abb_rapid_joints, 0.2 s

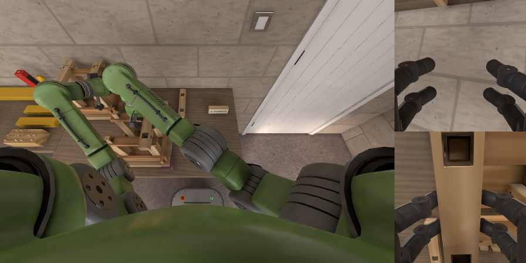R joints -51 23 69 16 52 -137 13, 418 220 271, 0 0 -100, -1 100 0, 35, tips 19 -26 146, 18 25 146, -18 25 146, -18 -26 146. L joints 37 -9 57 78 86 -111 -91, 582 342 348, 76 -38 -53, 36 92 -14, 55, tips 18 36 146, 18 -35 147, -18 -36 146, -18 36 146. Torso joints 795. Base. Head 0 63. Camera 96 3 821, 45 0 -89, 0 -100 0
T_ROB_R: MoveAbsJ [-51.1,22.7,68.7,16.3,51.9,-137.3,12.6], vmax, fine, tool0;
T_ROB_R: g_MoveTo 35.3;
T_ROB_R: Set_thumb [18.5,-25.8,145.9];
T_ROB_R: Set_index [18.4,25.5,145.6];
T_ROB_R: Set_middle [-18.4,25.5,145.8];
T_ROB_R: Set_ring [-18.4,-25.9,145.8];
T_ROB_L: MoveAbsJ [37.5,-9.0,57.5,78.2,85.7,-111.1,-90.7], vmax, fine, tool0;
T_ROB_L: g_MoveTo 55.1;
T_ROB_L: Set_thumb [18.1,35.7,146.3];
T_ROB_L: Set_index [18.4,-35.4,146.7];
T_ROB_L: Set_middle [-18.4,-35.9,146.2];
T_ROB_L: Set_ring [-18.4,36.0,146.2];
Set_torso [795.0];
Set_base [0.0,0.0,0.0];
Set_head [0.0,63.0];

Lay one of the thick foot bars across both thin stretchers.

T_ROB_R: MoveAbsJ [-51.1,22.2,68.0,17.0,51.3,-136.4,12.0], vmax, fine, tool0;
T_ROB_R: g_MoveTo 20.3;
T_ROB_R: Set_thumb [18.5,1.9,134.3];
T_ROB_R: Set_index [18.4,-13.8,126.9];
T_ROB_R: Set_middle [-18.4,-13.8,126.3];
T_ROB_R: Set_ring [-18.4,13.0,126.8];
T_ROB_L: g_MoveTo 55.4;
T_ROB_L: Set_index [18.4,-35.2,146.7];
T_ROB_L: Set_middle [-18.4,-36.2,146.2];
T_ROB_L: Set_ring [-18.4,36.3,146.2];
Set_base [0.1,-0.1,0.0];
